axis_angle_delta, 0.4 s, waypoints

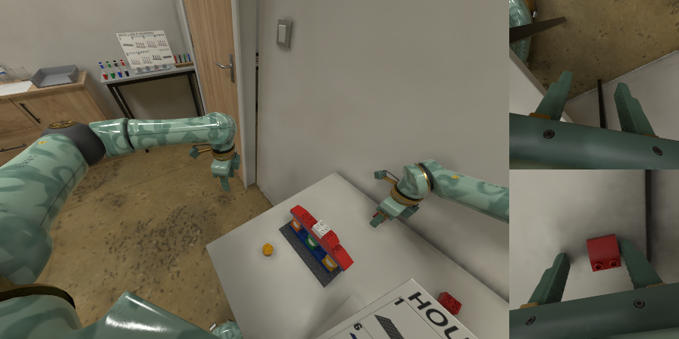R 583 -285 775, 1 -1 -100, 79 -62 1, 62. L 508 236 855, 1 0 -100, 99 16 1, 52. Base. Camera 174 26 1301, 66 23 -71, 32 -95 0

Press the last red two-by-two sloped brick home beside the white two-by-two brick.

right position: 0.0 0.0 0.0; rotation: 0.52 0.84 0.12 0.4; gripper: 0.0
left position: -0.1 0.0 0.0; rotation: 0.01 -0.07 -1.00 0.5
base: 0.0 0.0 0.1
